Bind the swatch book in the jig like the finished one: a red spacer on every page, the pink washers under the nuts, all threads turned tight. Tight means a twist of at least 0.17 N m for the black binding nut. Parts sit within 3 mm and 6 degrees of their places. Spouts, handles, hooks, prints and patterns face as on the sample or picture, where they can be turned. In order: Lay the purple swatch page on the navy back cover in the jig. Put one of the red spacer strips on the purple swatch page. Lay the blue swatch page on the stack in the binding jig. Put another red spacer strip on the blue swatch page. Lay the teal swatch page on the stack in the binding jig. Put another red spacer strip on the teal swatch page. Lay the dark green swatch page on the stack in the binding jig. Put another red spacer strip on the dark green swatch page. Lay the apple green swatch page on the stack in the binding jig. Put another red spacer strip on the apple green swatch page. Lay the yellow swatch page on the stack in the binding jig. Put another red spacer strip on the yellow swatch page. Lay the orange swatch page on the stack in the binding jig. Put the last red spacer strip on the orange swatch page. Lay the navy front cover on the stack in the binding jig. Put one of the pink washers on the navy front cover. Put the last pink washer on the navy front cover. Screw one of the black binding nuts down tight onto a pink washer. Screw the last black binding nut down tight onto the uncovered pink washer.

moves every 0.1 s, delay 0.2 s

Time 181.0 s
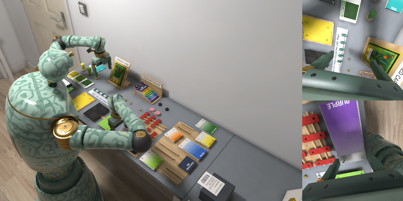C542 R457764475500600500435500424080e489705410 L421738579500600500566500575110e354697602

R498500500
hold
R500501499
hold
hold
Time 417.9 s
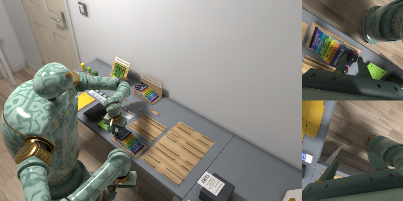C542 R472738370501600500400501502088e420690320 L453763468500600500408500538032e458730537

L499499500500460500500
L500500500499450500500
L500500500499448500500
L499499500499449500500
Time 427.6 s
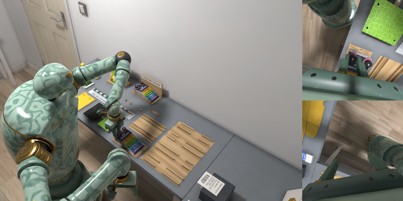C542 R472738370501600500400501502088e420691320 L453763468500600500568500574022e461688538

L500500500500552500500
L500500500500552499500
L500500500500552499500e500519503
L500500500500551500500
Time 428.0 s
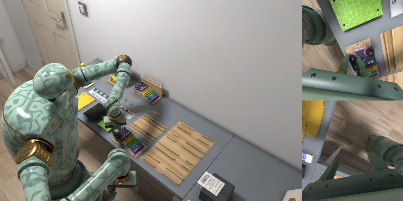C542 R472738371501600500400501502088e420691320 L453763468500600500600500506022e461694539

L500500500500551499500
L500500500500552499500
L500500500500552500500
L500500500500551500500e500519501
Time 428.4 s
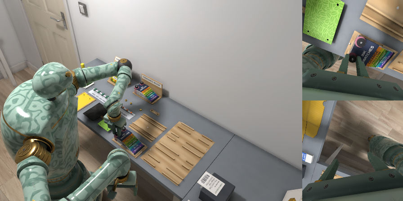C542 R472738370500600500400500502088e420690320 L453763468500600500576500434022e461701540

L500500500500551499500
L500500500500552499500
L500500500501552500500
L500500500501552500500
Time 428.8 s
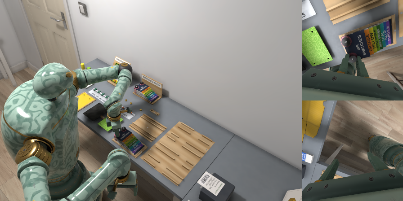C542 R472738370501600500400501502088e420690320 L453763468500600500509500400022e461709541

L500500500500552500500e497520499
L500500500500551500500
L500500500501551499500
L500500500501552499500
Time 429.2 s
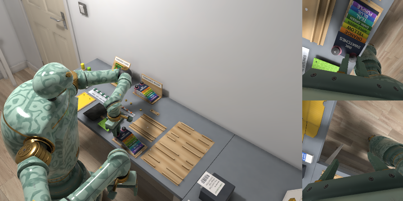C542 R472738370501600500400501502088e420690320 L453763468500600500430500429022e460716540

L500500500501552500500e497519497
L500500500500551500500
L500500500500551500500
L500500500500548500510
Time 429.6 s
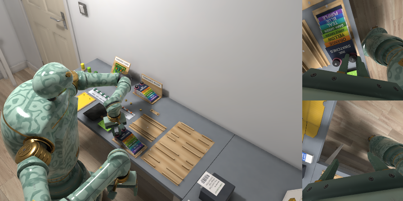C542 R472738370501600500400501502088e420690320 L453763468500600500401500488022e459724539

L500500500500531500509
L499500500500511500500
hold
L499499500500496500500
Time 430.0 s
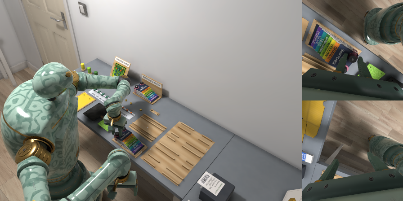C542 R472738370501600500400501502088e420690320 L453763468500600500406500535031e458728538

L499500500500478500500e502495500
L500500500500459500500
L499500500500450500500
L500499500500448499500
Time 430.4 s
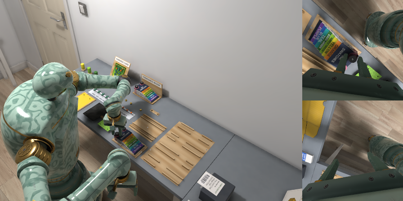C542 R472738370500600500400500502088e420690320 L453763468500600500400500504031e459725539

L499499500499448500500e502485503
L499499500499448500500
L499500501499449500500
L500499500500449500500
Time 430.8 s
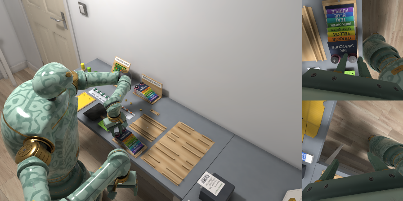C542 R472738370501600500400501502088e420690320 L453763468500600500426500433031e460717540

L500499500500448500500
L500499500499448500500e501486501
L499499500499449500500
L499500500500449500500
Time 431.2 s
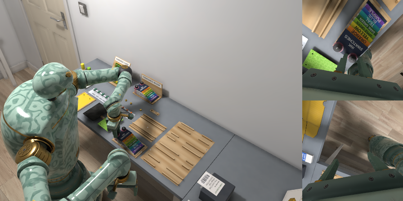C542 R472738370500600500400500502088e420690320 L453763468500600500503500400031e461710541

L499500500500449500500
L500499500500448500500
L500499501499448500500
L500499500499448500500e500487499
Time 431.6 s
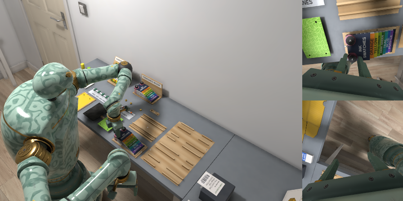C542 R472738370501600500400501502088e420690320 L453763468500600500565500424031e461702540

L499499500500449500500
L499500500500449500500
L499499500500449500500
L499499500499449500500
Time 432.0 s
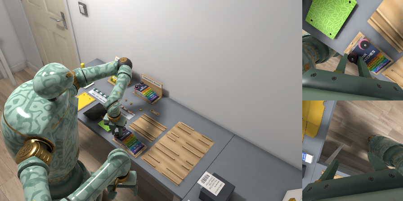C542 R472738370501600500400501502088e420690320 L453763468500600500600500491031e461696539

L500499500499448500500
L500500500500448500500e499487498
L499499500500448500500
L499499501499452500500
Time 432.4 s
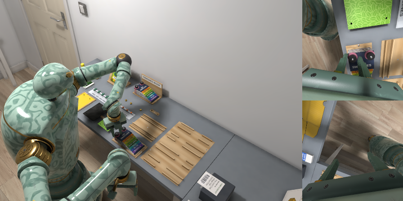C542 R472738370500600500400500502088e420690320 L453763468500600500578500563031e461689538

L500500501499470500500
L500500500
hold
L499499500500500500500
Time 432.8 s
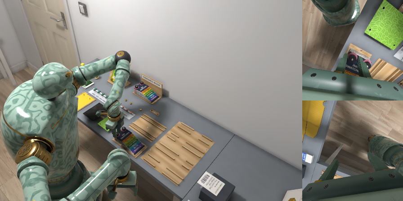C542 R472738371500600500400500502088e420690320 L453763468500600500542500591031e460685537

hold
hold
L499500500500500500482
hold
hold
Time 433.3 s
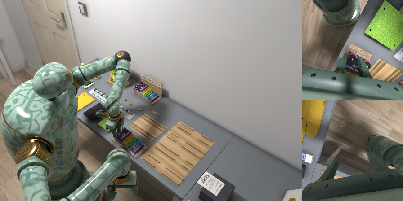C542 R472738370501600500400501502088e420690320 L453763468500600500541500591022e460685537

hold
L500500500500504500500
L500500500500522500500
L500500500501540500500
L500500500501550500500
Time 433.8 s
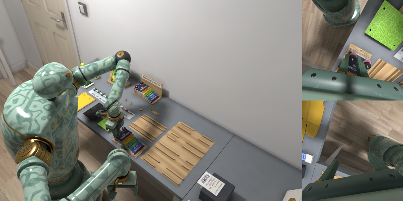C542 R472738370501600500400501502088e420690320 L453763468500600500547500588022e460686537

L500500500501552500500
L500500500500551500500e501519504
L500500500500551500500
L500500500501552500500
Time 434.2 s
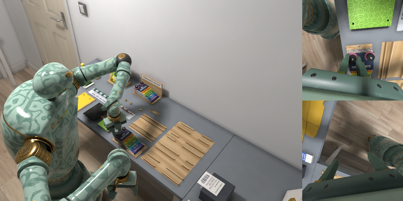C542 R472738370501600500400501502088e420690320 L453763468500600500597500525022e461693539

L500500500501551499500
L500500500500551499500
L500500500500552500500e500519502
L500500500500552500500
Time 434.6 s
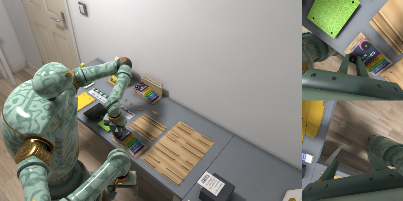C542 R472738370501600500400501502088e420690320 L453763468500600500591500460022e461699540

L500500500500551500500
L500500500500551500500
L500500500500552500500
L500500500500552500500e499519499
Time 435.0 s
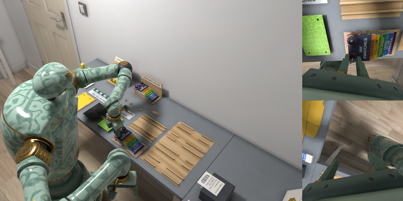C542 R472738370501600500400501502088e420690320 L453763468500600500537500407022e461706541

L500500500501551500500
L500500500501551499500
L500500500500552500500
L500500500500552500500e497519498
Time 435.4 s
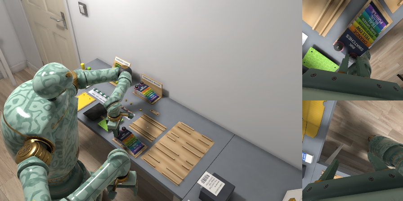C542 R472738370501600500400501502088e420690320 L453763468500600500462500407022e461714540

L500500500501551500500
L500500500501551500500
L500500500500552500500e496519497
L500500500500551500500
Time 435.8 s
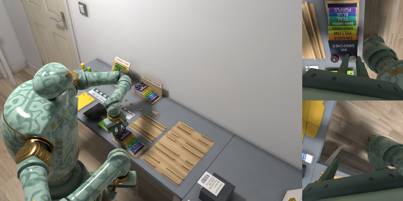C542 R472738370501600500400501502088e420690320 L453763468500600500408500460022e460721539

L500500500500548500510
L500500500500530500500
L500500500500511500500
hold
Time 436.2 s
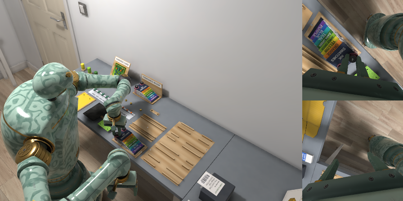C542 R472738370501600500400501502088e420690320 L453763468500600500405500530032e458727538

L499499500500496500500
L499499500500478500500e501495501
L499500500500459500500
L499500500500450500500
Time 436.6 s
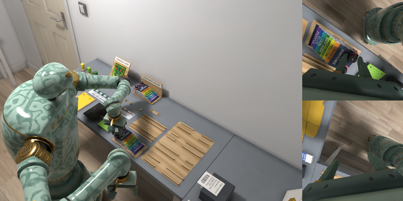C542 R472738370501600500400501502088e420690320 L453763468500600500404500528032e458726538

L500499500499449499500
L500499500499449499500e503484503
L499499500500448500500
L499499500500448500500
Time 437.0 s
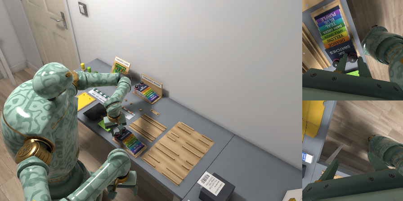C542 R472738370501600500400500502088e420690320 L453763468500600500414500448032e460719540

L500499500499449500500
L500500501499449500500e500486503
L499500501499448500500
L499499500500448500500
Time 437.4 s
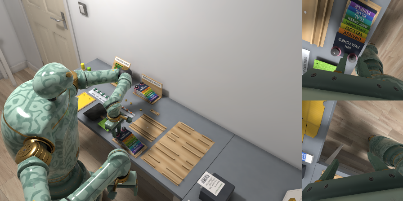C542 R472738370501600500400501502088e420690320 L453763468500600500465500406032e461711540

L500499500500449500500
L500499500499449500500
L499499500499448500500e500487500
L499500500500449500500
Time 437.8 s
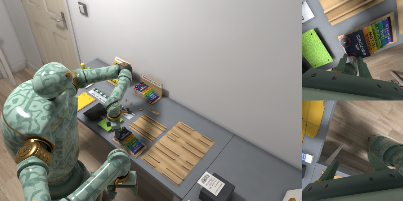C542 R472738370500600500400500502088e420690320 L453763468500600500541500409032e461704540

L499500500500449500500
L500499500500448500500
L500499500499448500500
L499499500499449500500
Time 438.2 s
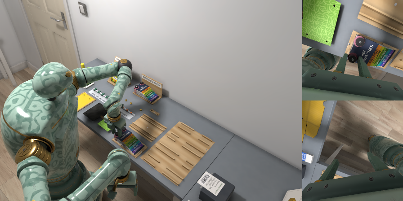C542 R472738370501600500400501502088e420690320 L453763468500600500596500472032e461697539

L499499500500449500500
L499499500500449500500
L500500500499448500500e499488498
L500500501499448500500
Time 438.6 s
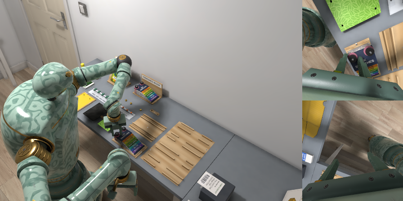C542 R472738370501600500400501502088e420690320 L453763468500600500592499538032e461690538

L499499501499452501500
L499499500500470500500
L499499500500489500500
hold
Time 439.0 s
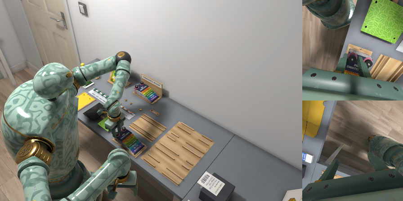C542 R472738371501600500400501502088e420690320 L453763468500600500542500591032e460685537

L500500500
L499500500500501500481
hold
L500500500
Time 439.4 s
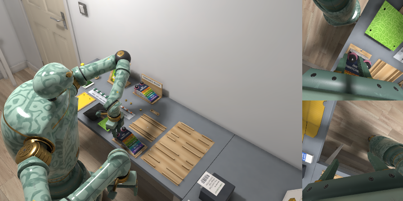C542 R472738370501600500400501502088e420690320 L453763468500600500541500591030e460685537

L500500500
L500500500500503500500
L500500500500521500500
L500500500500541500500
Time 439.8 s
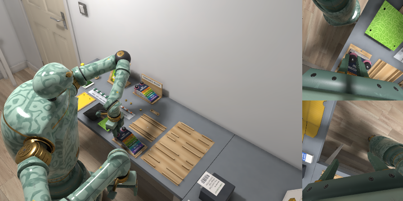C542 R472738370501600500400501502088e420690320 L453763468500600500543500590022e460685537

L500500500500550500500
L500500500501552500500
L500500500501551500500e502519503
L500500500500551500500
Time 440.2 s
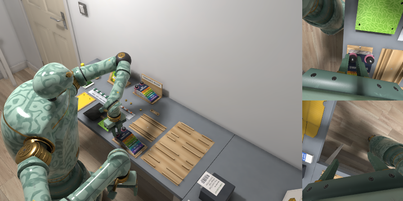C542 R472738371501600500400501502088e420690320 L453763468500600500590500543022e461690538

L500500500500552500500
L500500500500552500500
L500500500500551500500
L500500500500552499500
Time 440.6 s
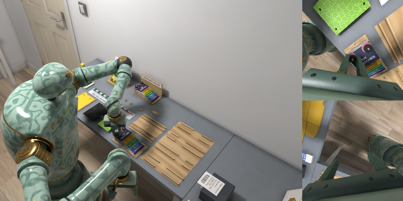C542 R472738370501600500400501502088e420690320 L453763468500600500595500469022e461698540

L500500500500551499500
L500500500500551500500e499518500
L500500500500552500500
L500500500501552500500
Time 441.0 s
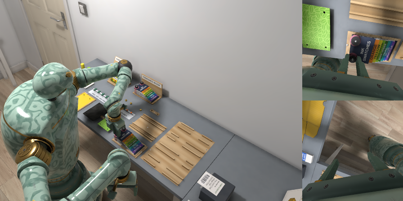C542 R472738370501600500400501502088e420690320 L453763468500600500555500416022e461705541

L500500500501551500500
L500500500500552500500e499519499
L500500500500552500500
L500500500501551499500
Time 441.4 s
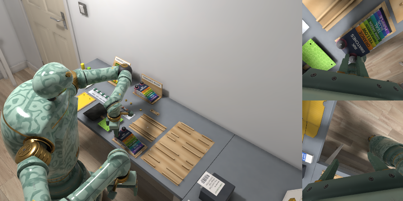C542 R472738370501600500400501502088e420690320 L453763468500600500481500402022e461712541

L500500500500552499500
L500500500500552500500e496520498
L500500500501552500500
L500500500500551499500
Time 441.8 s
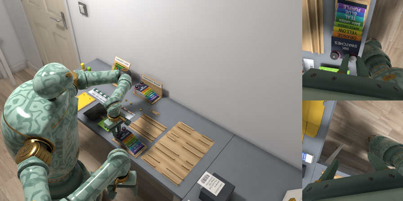C542 R472738370501600500400501502088e420690320 L453763468500600500417500444022e460719540

L500500500500551500500
L500499500500548500510e496518495
L500499500500530499500
L500500500500511500500
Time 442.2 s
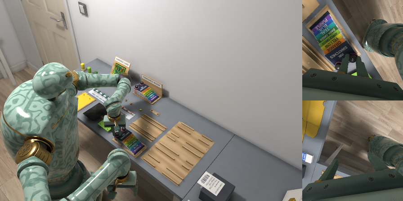C542 R472738370501600500400501502088e420690320 L453763468500600500401500516022e458727538

L499500500
L499500500500496500500
L499499500500478499500
L500499500500459500500
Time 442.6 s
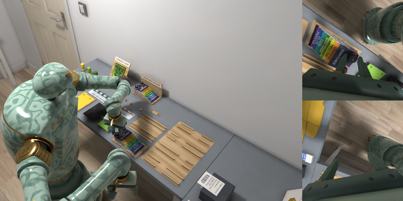C542 R472738370501600500400501502088e420690320 L453763468500600500405500532032e458728538

L499500500500450500500
L499500500499448500500e503484503
L500499500499448500500
L499499500499449500500
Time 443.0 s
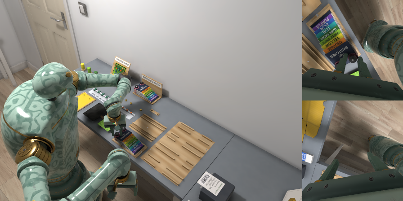C542 R472738370501600500400501502088e420690320 L453763468500600500403500475032e460720539

L499499500500449500500
L499500500500448500500e502485501
L500500501500448500500
L500499501499448500500
